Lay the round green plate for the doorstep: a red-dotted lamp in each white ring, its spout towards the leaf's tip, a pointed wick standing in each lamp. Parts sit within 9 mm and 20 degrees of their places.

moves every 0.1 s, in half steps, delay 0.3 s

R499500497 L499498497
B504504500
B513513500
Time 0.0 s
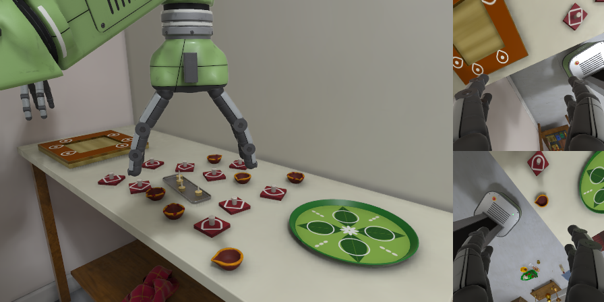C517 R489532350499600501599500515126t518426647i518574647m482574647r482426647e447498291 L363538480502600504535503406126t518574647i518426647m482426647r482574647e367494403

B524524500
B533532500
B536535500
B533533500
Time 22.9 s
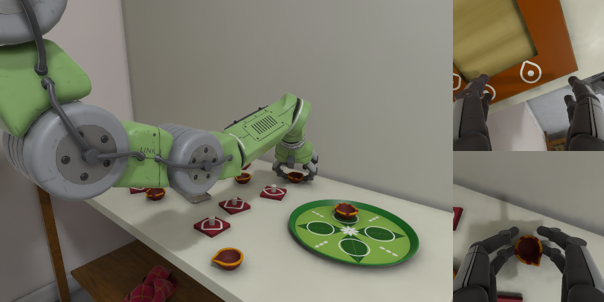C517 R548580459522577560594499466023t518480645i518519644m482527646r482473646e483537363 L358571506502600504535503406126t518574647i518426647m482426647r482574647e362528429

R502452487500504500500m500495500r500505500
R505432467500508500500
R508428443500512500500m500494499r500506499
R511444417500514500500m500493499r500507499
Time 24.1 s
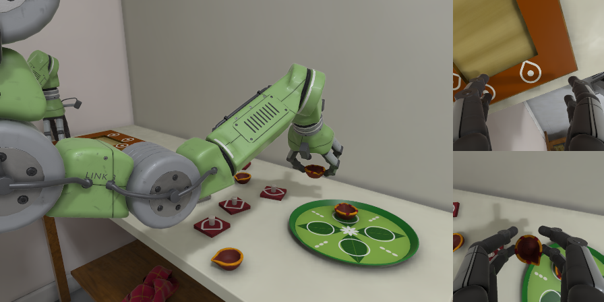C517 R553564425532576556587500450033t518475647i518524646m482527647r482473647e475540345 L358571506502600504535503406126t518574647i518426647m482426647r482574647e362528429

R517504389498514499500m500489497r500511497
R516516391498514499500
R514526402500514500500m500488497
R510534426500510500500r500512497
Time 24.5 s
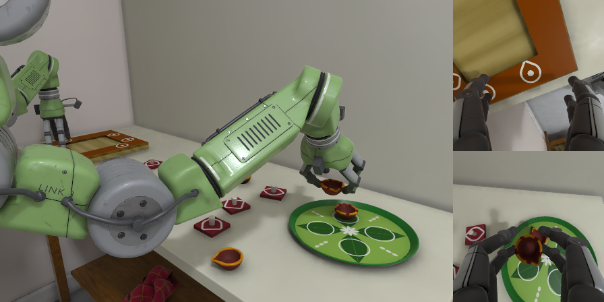C517 R556563402538576553581500442033t518475647i518524646m482527647r482473647e469543335 L358571506502600504535503406126t518574647i518426647m482426647r482574647e362528429

R506534454500508500500
R504522479m500487497
R501510491r500513496
Rm500486496
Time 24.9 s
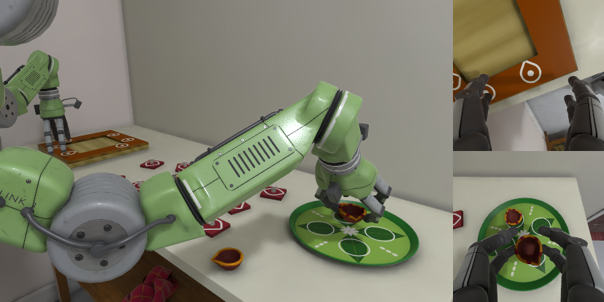C517 R559568383542576549576500435033t518475647i518524646m482527647r482473647e463545329 L358571506502600504535503406126t518574647i518426647m482426647r482574647e362528429

Rr500514496
Rm500485496
hold
R498504499r500514496
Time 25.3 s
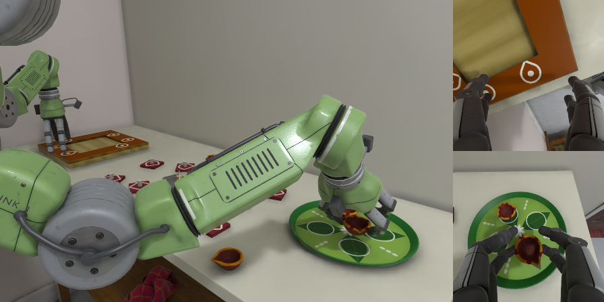C517 R560571380543576548574500433033t518475647i518524646m482527647r482473647e462546328 L358571506502600504535503406126t518574647i518426647m482426647r482574647e362528429

R499520497500502500500m500484496r500515496
R501536496500506500500
R501538496
R499530497m500483495r500516496
R501516498
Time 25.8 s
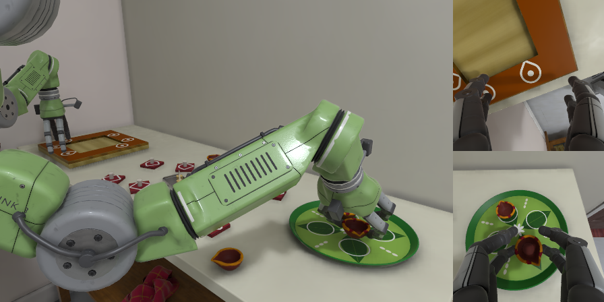C517 R560574380544576548574500433033t518475647i518524646m482527647r482473647e462546328 L358571506502600504535503406126t518574647i518426647m482426647r482574647e362528429

hold
Rm500482495r500517496
hold
Rt500497500i500504500m500485495r500514496
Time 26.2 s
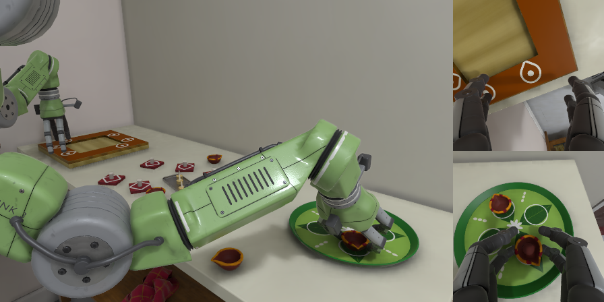C517 R560580380545576547573500431033t518475647i518524646m482527647r482473647e460548328 L358571506502600504535503406126t518574647i518426647m482426647r482574647e362528429

Rt500491500i500509500m500491496r500508496
Rt500486500i500514500m500499497r500501497
Rt500484500i500516501m500506499r500494499
R498500499i500512500m500509500r500491500
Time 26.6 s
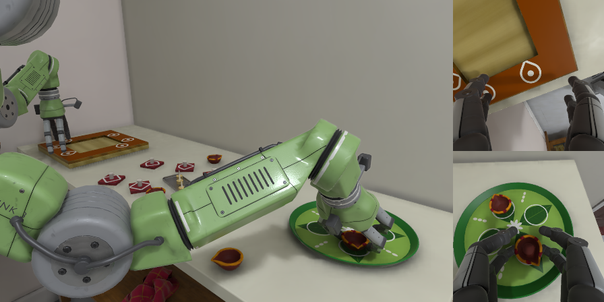C517 R560580380545576547573500431037t518474647i518526646m482526647r482473647e460548328 L358571506502600504535503406126t518574647i518426647m482426647r482574647e362528429

Rm500511501r500489501
R499500497m500511501r500489501
Rm500509501r500492501
hold
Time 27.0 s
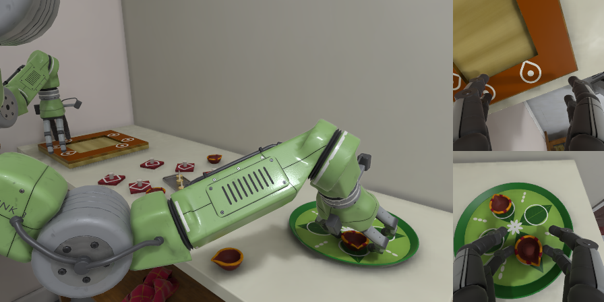C517 R560580380545576547573500431070t518457647i518543647m482533645r482466646e460548328 L358571506502600504535503406126t518574647i518426647m482426647r482574647e362528429

hold
R498496499
R498476503
R493456510
R483444534499494502500
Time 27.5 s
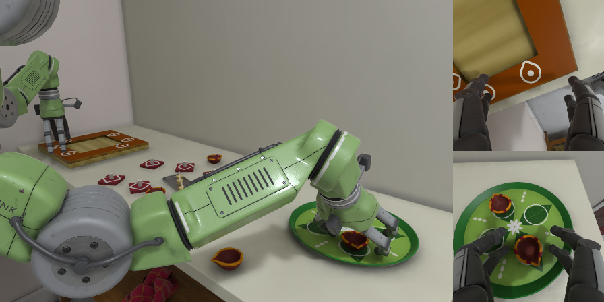C517 R560580380545576547573500431072t518456647i518544646m482543647r482457647e460548328 L358571506502600504535503406126t518574647i518426647m482426647r482574647e362528429

R471442560499488502500
R465454580500486500500
R458472590500486500500
R455488595499484502500
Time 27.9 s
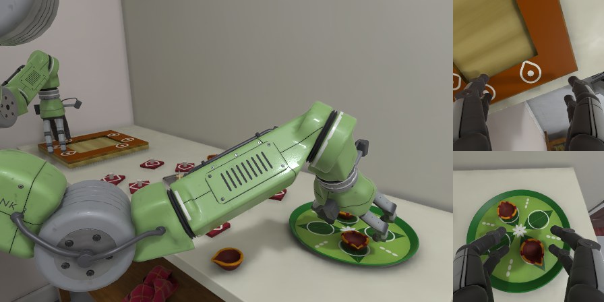C517 R558572383544576547574500432073t518456647i518544646m482544647r482457647e461546329 L358571506502600504535503406126t518574647i518426647m482426647r482574647e362528429

R455494595499484502500
R455498595500484500500
R453500594500484500500
R446498589501484503500
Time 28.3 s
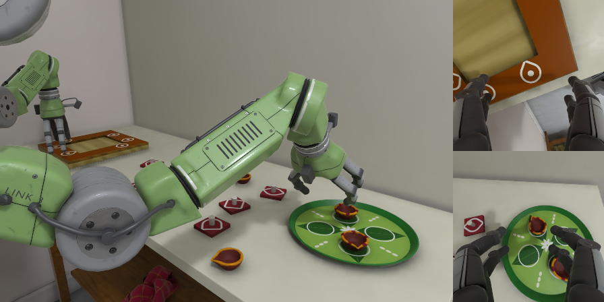C517 R550566402538577551580499440073t518456647i518544646m482544647r482457647e463543333 L358571506502600504535503406126t518574647i518426647m482426647r482574647e362528429

R439498582501484503500
R427498572500484500500
R416500560500484500500
R405498543502484501500e474508500
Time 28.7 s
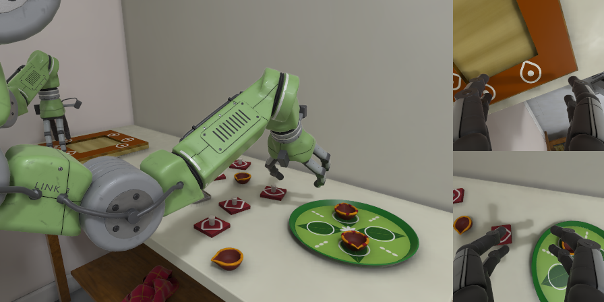C517 R540566422532578554586499450073t518456647i518544646m482544647r482457647e465542339 L358571506502600504535503406126t518574647i518426647m482426647r482574647e362528429

R399498527502486501500e469510489
R397500511499484502500e465508480
R395500500499484502500e464506471
R395500493499484502500e465506465
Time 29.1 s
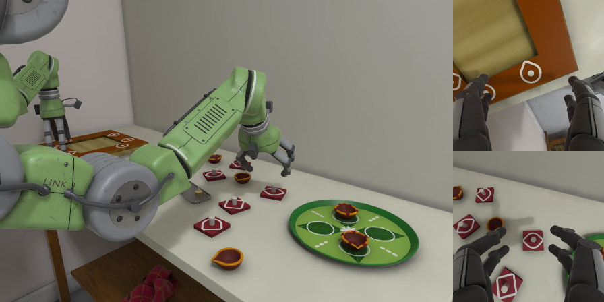C517 R522566436526578557592499460073t518456647i518544646m482544647r482457647e461542342 L358571506502600504535503406126t518574647i518426647m482426647r482574647e362528429

R394500490499484502500e468504465
R394500490499484502500e474504466
R392502489499484502500e479504467
R394502490499484502500
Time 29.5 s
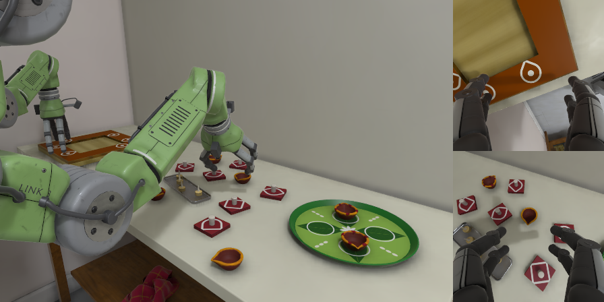C517 R499566437519578559595499470073t518456647i518544646m482544647r482457647e454544336 L358571506502600504535503406126t518574647i518426647m482426647r482574647e362528429

R396504492499484502500
R399512494499484502500
R407518496499486502500
R429524499499488502500
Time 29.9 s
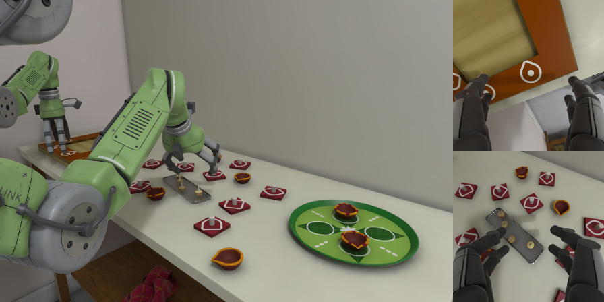C517 R476566436513579560598499480073t518456647i518544646m482544647r482457647e449544328 L358571506502600504535503406126t518574647i518426647m482426647r482574647e362528429

R454526501499490502500
R477518499
R493506500
hold
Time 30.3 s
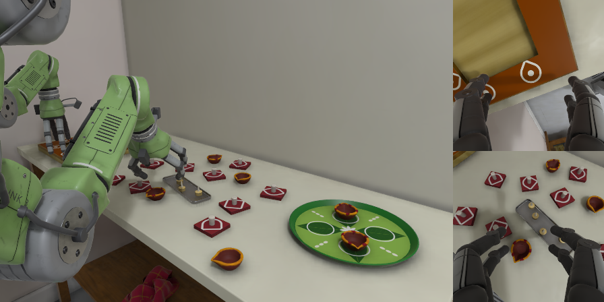C517 R457569435507580560599499490073t518456647i518544646m482544647r482457647e448545325 L358571506502600504535503406126t518574647i518426647m482426647r482574647e362528429

hold
hold
hold
hold
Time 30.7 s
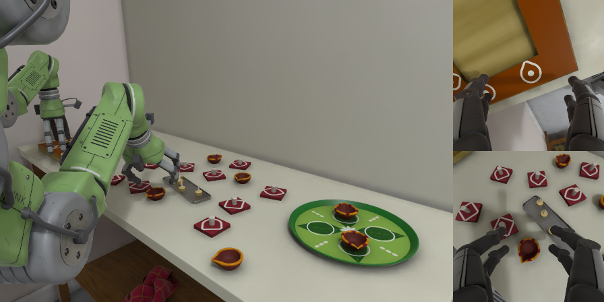C517 R454572436505580560600499492073t518456647i518544646m482544647r482457647e448545324 L358571506502600504535503406126t518574647i518426647m482426647r482574647e362528429

R502498497
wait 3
R499518497500498500500t500506500i500494500m500494500r500505500
R499536497500496500500t500511500i500489500m500489500r500511500
R499540497t500512500i500488500m500488500r500512500
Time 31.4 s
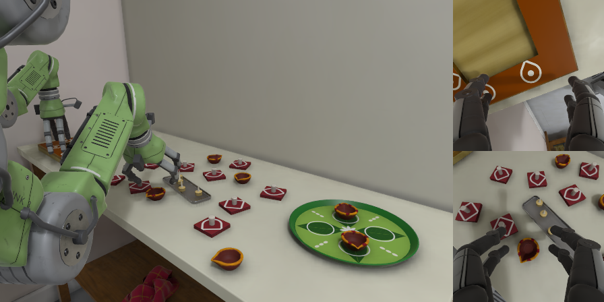C517 R454572436505580560600500492073t518456647i518544646m482544647r482457647e448545324 L358571506502600504535503406126t518574647i518426647m482426647r482574647e362528429

R501532498t500512500i500488500m500488500r500512500
R499520497t500501500i500498500m500498500r500502500
Rt500505499i500492499m500492499r500508499
R499500497t500503500i500498500m500497500r500503500
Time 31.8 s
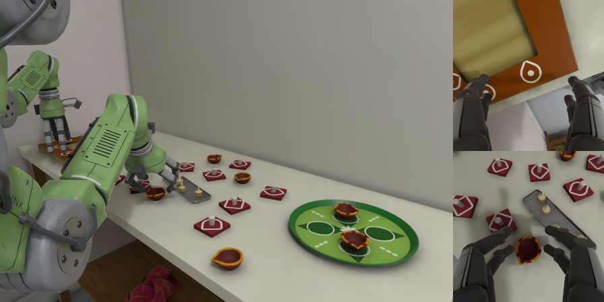C517 R454579436504580560600499494050t518467647i518534646m482533647r482467647e448547323 L358571506502600504535503406126t518574647i518426647m482426647r482574647e362528429

Rt500505500i500496500m500495500r500505500
Rt500502500i500497500m500496499r500505499
Rt500506498i500489498m500488497r500513497
Rt500510496i500483495m500480494r500520494
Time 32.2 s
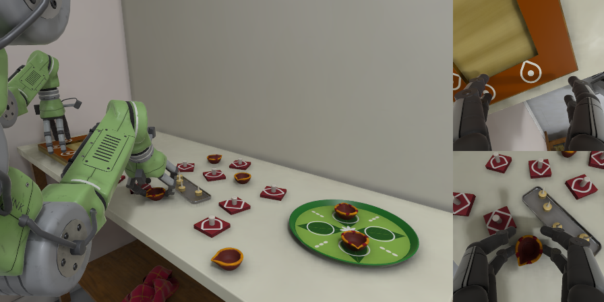C517 R454580436504580560600499494039t518473646i518528646m482529647r482471647e448547323 L358571506502600504535503406126t518574647i518426647m482426647r482574647e362528429

Rt500510496i500484494m500479493r500521493
R501496498t500495502i500507502m500497500r500502500
R504476498502502501500r500503500
R513454499502506501500t500493503
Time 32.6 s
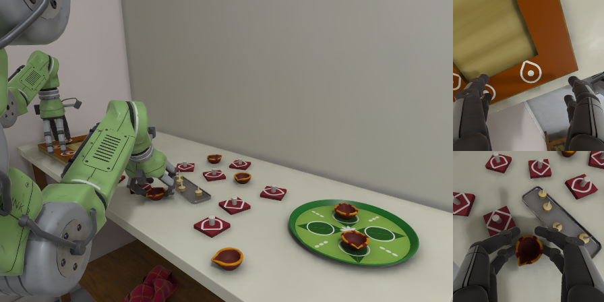C517 R454580436504580560600499494017t518482644i518515643m482527646r482473647e448547323 L358571506502600504535503406126t518574647i518426647m482426647r482574647e362528429

R535438501500516500500m500495500
R560436503500526500500r500506499
R582448506500530500500m500494499
R597466506500530500500m500493499r500507499
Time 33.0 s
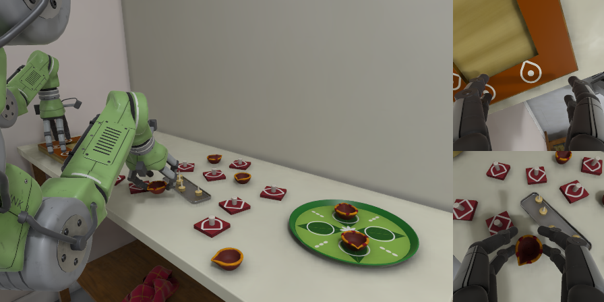C517 R456574436505580560600500491032t518475646i518524646m482528647r482472647e448546323 L358571506502600504535503406126t518574647i518426647m482426647r482574647e362528429

R604482506501532498500
R605490507499532497500m500492498r500508498
R605496504498532499500
R606498502500532500500m500491498r500509498
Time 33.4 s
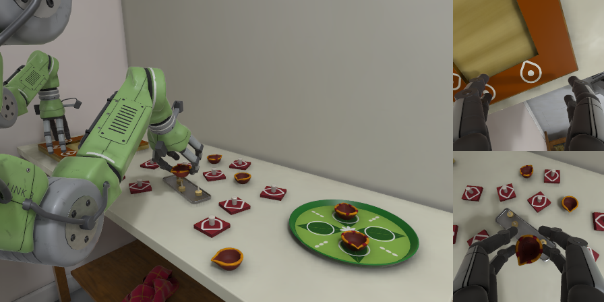C517 R474565437518580558595500470033t518475647i518524646m482528648r482472647e449543329 L358571506502600504535503406126t518574647i518426647m482426647r482574647e362528429

R605500492501532498500m500491498r500509498e522504531 Le500498500
R605498482501530498500m500491497r500510498
R602498469501530498500m500490497
R598498456501532498500r500511497
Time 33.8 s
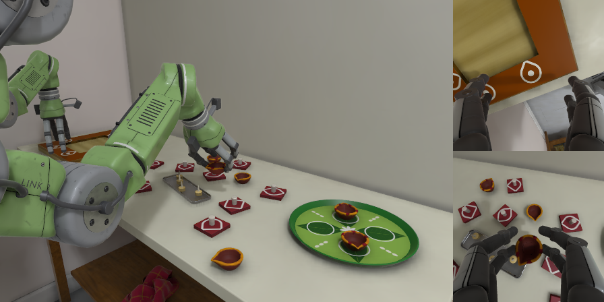C517 R497564438530580552586500449033t518475647i518524646m482527647r482472647e452542337 L358571506502600504535503406126t518574647i518426647m482426647r482574647e362528429

R588500443501532498500m500490497
R581500431501532498500m500489497r500512497
R573500421498532499500
R569500416498532499500m500488497r500512497
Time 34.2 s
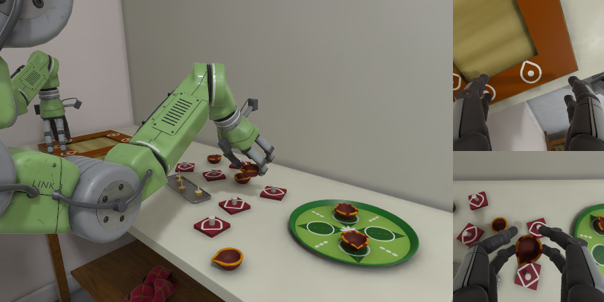C517 R518564431541580544573500431033t518475647i518524646m482527647r482473647e457542341 L358571506502600504535503406126t518574647i518426647m482426647r482574647e362528429

R565502416500532500500r500513497
R565506416500530500500m500487497
R562514419498530499500
R560522427499530497500r500514496
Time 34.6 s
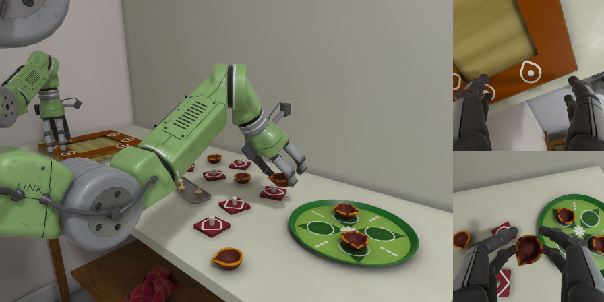C517 R534564415550580534555500417033t518475647i518524646m482527647r482473647e458542337 L358571506502600504535503406126t518574647i518426647m482426647r482574647e362528429

R545528446501524498500m500486497
R531528468500516500500r500515496
R515520484498508499500m500485496
R504506493498504499500r500515496
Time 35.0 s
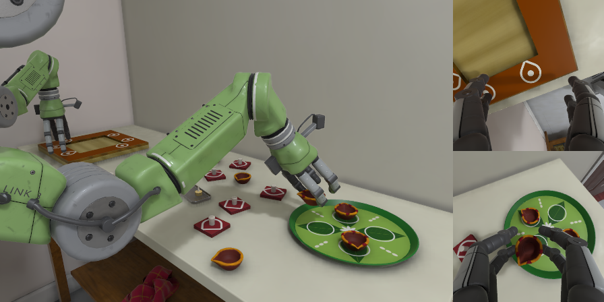C517 R547568399557579522536500407033t518475647i518524646m482527647r482473647e459543334 L358571506502600504535503406126t518574647i518426647m482426647r482574647e362528429

Rm500484496r500516496
hold
hold
R501500498m500483496r500517496
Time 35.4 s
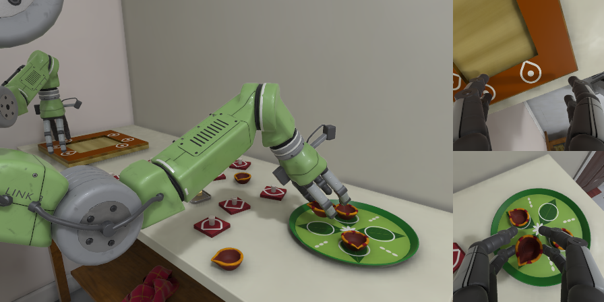C517 R550571396558580519531500405033t518475647i518524646m482527647r482473647e459544334 L358571506502600504535503406126t518574647i518426647m482426647r482574647e362528429

Rr500517495
R499510497500498500500m500483495
R498530499500496500500m500482495r500518495
R498540499500496500500
R499534497
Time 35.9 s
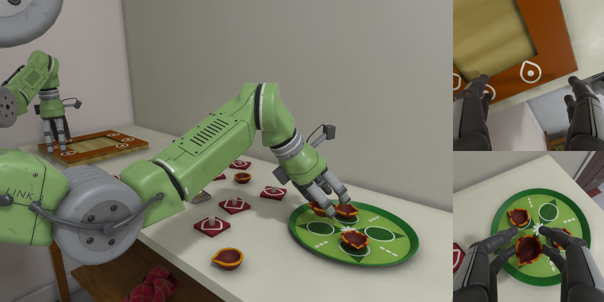C517 R550571396558580518531500405033t518475647i518524646m482527647r482473647e459544334 L358571506502600504535503406126t518574647i518426647m482426647r482574647e362528429

R499522497m500481494
R500510500503498499500r500519494
hold
R499500497500500500500m500480494
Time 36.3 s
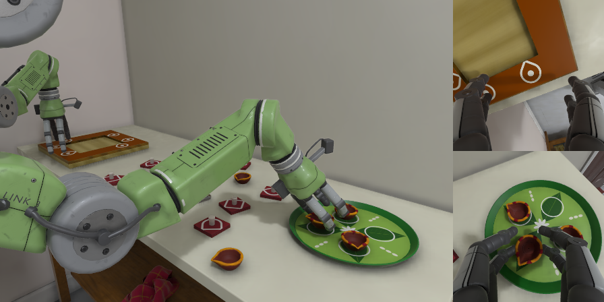C517 R550579396557580520533499406033t518475647i518524646m482527647r482473647e458546333 L358571506502600504535503406126t518574647i518426647m482426647r482574647e362528429

Rr500520494
hold
hold
Rt500494500i500506501m500486495r500515495
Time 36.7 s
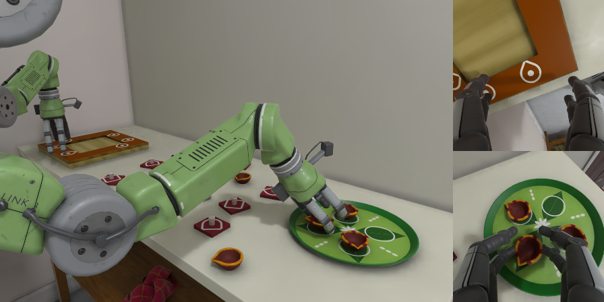C517 R550580396557579520534500406033t518475647i518524646m482527647r482473647e458546333 L358571506502600504535503406126t518574647i518426647m482426647r482574647e362528429

Rt500488500i500512500m500492496r500508496
Rt500484500i500516500m500500497r500500497
Rt500487500i500514500m500505499r500495499
Ri500509500m500508500r500493500
Rm500509501r500491500
Rm500511501r500489501
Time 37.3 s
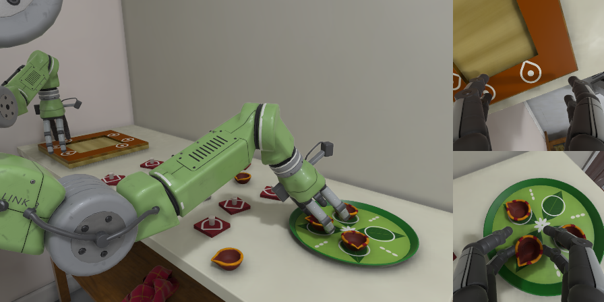C517 R550580396557580520534500406055t518464647i518535647m482528645r482472645e458546333 L358571506502600504535503406126t518574647i518426647m482426647r482574647e362528429

Rm500509501r500490501
hold
hold
R499486502m500502500
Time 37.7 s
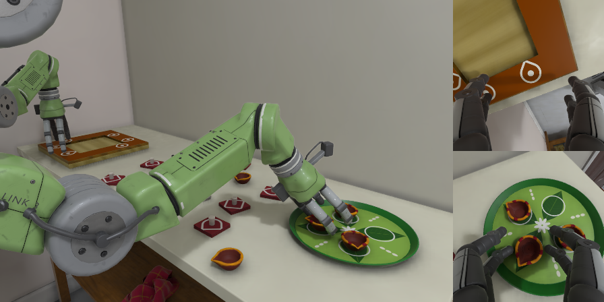C517 R550580396557579520534500406071t518457647i518543647m482537646r482463645e458546333 L358571506502600504535503406126t518574647i518426647m482426647r482574647e362528429

R497464505
R487444520500492500500
R473436545501482498500
R461446567501474498500
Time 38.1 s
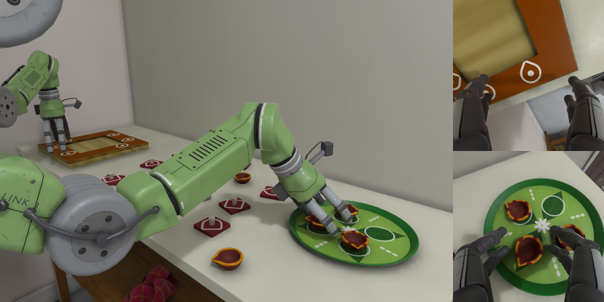C517 R550579396557579520534500406071t518457647i518543647m482543646r482457646e458546333 L358571506502600504535503406126t518574647i518426647m482426647r482574647e362528429

R450468584501472498500
R444488593501472498500
R446496594503472499500
R446500594503470499500
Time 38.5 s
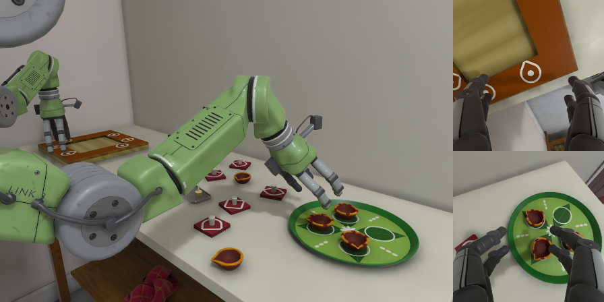C517 R545567405556579527544499410071t518456647i518543647m482544646r482457646e459542336 L358571506502600504535503406126t518574647i518426647m482426647r482574647e362528429

R443498594503470499500
R443498594503472499500
R444500593503472499500
R446500594503470499500
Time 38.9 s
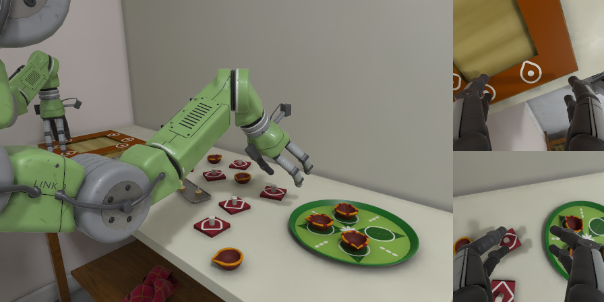C517 R533566426550578538561499421071t518456647i518543647m482544646r482456646e460541342 L358571506502600504535503406126t518574647i518426647m482426647r482574647e362528429

R443500594503470499500
R443498594503472499500
R444498593503472499500
R446498594503470499500
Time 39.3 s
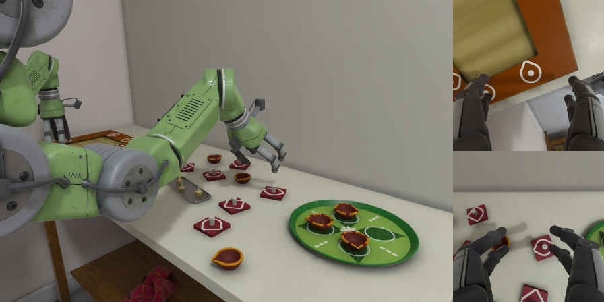C517 R521566446541577548576499435071t518456647i518543647m482544646r482456646e461540350 L358571506502600504535503406126t518574647i518426647m482426647r482574647e362528429

R446498594504470501500
R446498594504470501500
R444500593504470501500
R447504592503472499500
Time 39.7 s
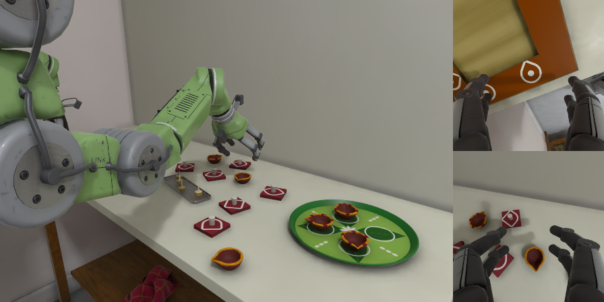C517 R508566467531577556588499452071t518456647i518543647m482544646r482456646e462536362 L358571506502600504535503406126t518574647i518426647m482426647r482574647e362528429

R448512590503472499500
R456520574504476501500
R469526551504480501500
R485522526503488499500
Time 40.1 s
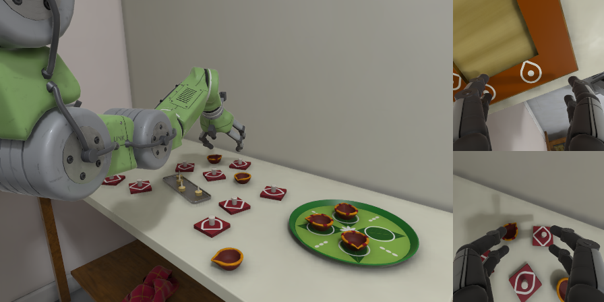C517 R496566488519576562596499472071t518456647i518543647m482544646r482456646e463531375 L358571506502600504535503406126t518574647i518426647m482426647r482574647e362528429

R495512508
R500504500502498501500
hold
R502498497
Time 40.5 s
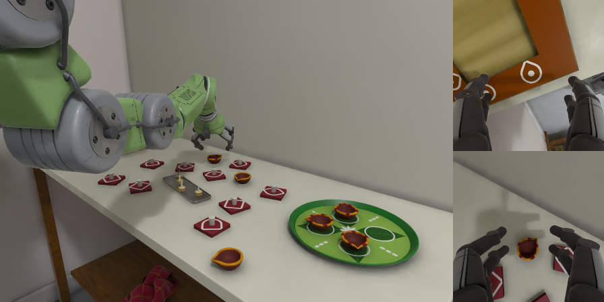C517 R489571500510575566599499486071t518456647i518543647m482544646r482456646e463527384 L358571506502600504535503406126t518574647i518426647m482426647r482574647e362528429

hold
hold
R499516497500498500500t500506500i500494500m500494500r500506500
R499534497t500511500i500489500m500489500r500511500
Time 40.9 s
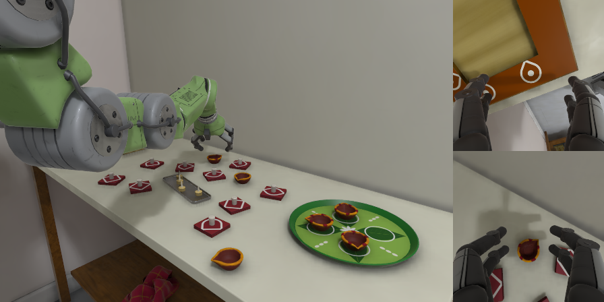C517 R489572501509574566599500487071t518456647i518543647m482544646r482456646e463527384 L358571506502600504535503406126t518574647i518426647m482426647r482574647e362528429

R499540497500498500500t500512500i500488500m500488500r500512500
R501532498t500512500i500488500m500488500r500512500
R499518497t500502500i500498500m500498500r500502500
R501506496t500506498i500491498m500491498r500509498
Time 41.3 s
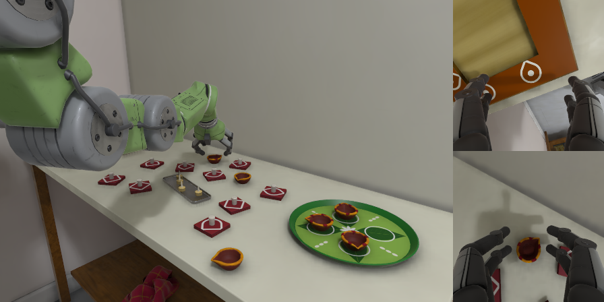C517 R488577501508575566599500488056t518464647i518536647m482537646r482464646e464528384 L358571506502600504535503406126t518574647i518426647m482426647r482574647e362528429

Rt500504500i500496500m500496500r500504500
Ri500496500m500500501r500500501
Rt500502499i500496499m500494499r500506499
Rt500507497i500488496m500485496r500514496
